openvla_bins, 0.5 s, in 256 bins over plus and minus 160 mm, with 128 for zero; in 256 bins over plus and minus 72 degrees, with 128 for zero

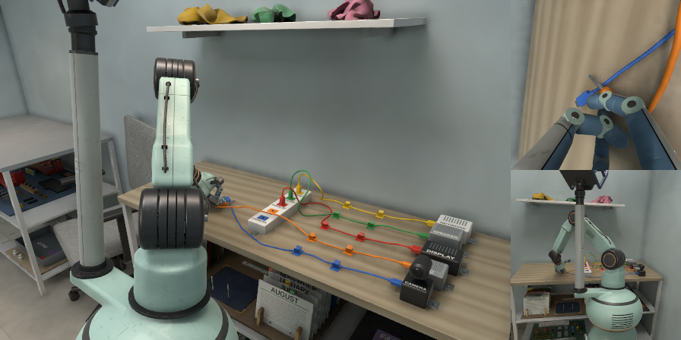R -118 109 1342, 58 52 62, -59 80 -12, 19, tips 0 29 102, 3 -6 138, -7 17 140. Base. Camera 622, -3 -93 -37

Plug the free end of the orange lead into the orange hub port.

128 128 128 128 128 128 75 128 128 127 144 141 133 125 129 131 128 128 128
